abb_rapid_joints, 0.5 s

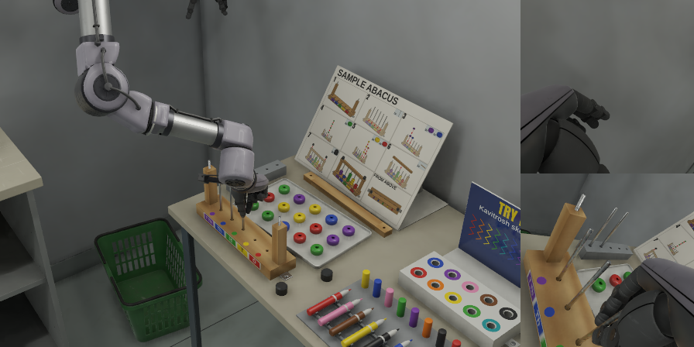R joints -16 33 81 78 -54 -83, 283 -403 91, 1 2 -100, 57 82 2, 0, tips 16 40 125, 21 57 126, 5 47 118, -11 40 66, -27 37 59. L joints -10 19 121 13 -73 10, 425 337 315, 0 0 -100, -100 0 0, 96, tips 15 12 123, 26 -105 124, 5 -106 125, -16 -106 122, -40 -102 103. Torso joints 733. Base. Camera -143 -1648 1073, 29 78 -55, 93 -36 0
T_ROB_R: MoveAbsJ [-16.5,33.4,80.7,77.5,-53.6,-83.3], vmax, fine, tool0;
T_ROB_R: g_MoveTo 0.0;
T_ROB_R: Set_thumb [16.4,40.0,124.8];
T_ROB_R: Set_index [21.3,56.5,125.7];
T_ROB_R: Set_middle [5.0,46.8,118.1];
T_ROB_R: Set_ring [-11.3,40.0,65.8];
T_ROB_R: Set_little [-27.0,37.2,59.2];
T_ROB_L: MoveAbsJ [-9.9,18.6,120.6,13.2,-72.7,9.8], vmax, fine, tool0;
T_ROB_L: g_MoveTo 96.0;
T_ROB_L: Set_thumb [15.0,12.0,123.1];
T_ROB_L: Set_index [25.9,-105.4,124.4];
T_ROB_L: Set_middle [5.0,-106.2,125.3];
T_ROB_L: Set_ring [-16.1,-106.3,121.7];
T_ROB_L: Set_little [-39.7,-102.0,103.2];
Set_torso [733.4];
Set_base [0.0,0.0,0.0];

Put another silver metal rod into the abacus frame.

T_ROB_R: MoveAbsJ [-15.6,32.7,78.9,77.5,-53.7,-84.6], vmax, fine, tool0;
T_ROB_R: Set_thumb [16.4,39.0,124.8];
T_ROB_R: Set_index [21.2,57.4,125.7];
T_ROB_R: Set_middle [5.0,47.7,118.1];
T_ROB_R: Set_ring [-11.3,40.3,65.8];
T_ROB_R: Set_little [-27.1,37.5,58.6];
Set_base [0.0,0.1,0.0];
